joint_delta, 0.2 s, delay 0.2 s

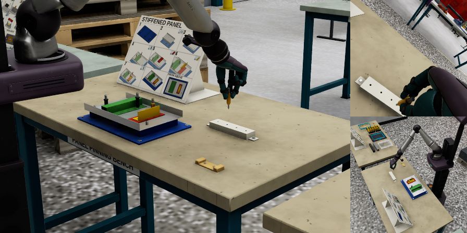R joints 47 55 36 99 -40 5 -7, 592 -118 138, 1 0 -100, 97 24 1, 6, tips 15 35 125, 23 55 125, 6 56 126, -10 40 64, -21 40 58. Torso joints 851. Camera -415 -1499 653, 48 81 -32, 86 -51 -2

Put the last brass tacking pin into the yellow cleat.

R393382396685549362531494t500503499i501499499m500497499r500500500l500500500
